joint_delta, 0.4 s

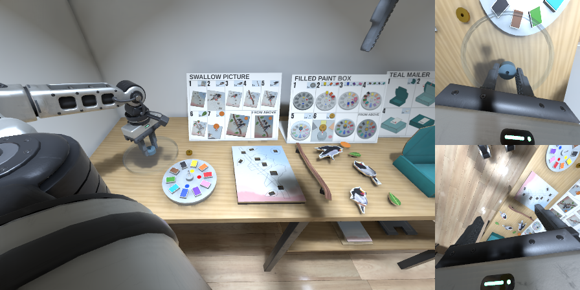R joints 147 -4 -121 60 -26 98 -129, 402 30 475, 0 0 -100, 0 100 0, 110. L joints 88 108 -103 105 -94 76 -75, 254 545 104, 0 1 -100, -95 -31 0, 35. Torso joints 431. Base. Head 44 41. Camera 101 59 512, 54 52 -66, 70 -72 0

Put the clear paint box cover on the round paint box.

R500500500498500501500500 L483415508640467503727465 T499 B500500500 E499500
